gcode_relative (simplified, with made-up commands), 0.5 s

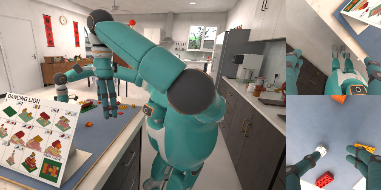R 553 -346 77, -1 -2 -100, 18 98 -2, 54, tips 0 -36 145, 12 35 146, -12 35 147. L 414 146 322, 0 0 -100, 0 -100 0, 126, tips 0 75 145, 12 -74 147, -12 -74 147. Base. Camera 506 598 502, -43 -85 -31, -90 44 4

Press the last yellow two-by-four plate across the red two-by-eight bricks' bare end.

T1 G91 G1 X30.4 Y76.8 Z-7.6 A0.2 B-0.5 C-14.3 S54.4
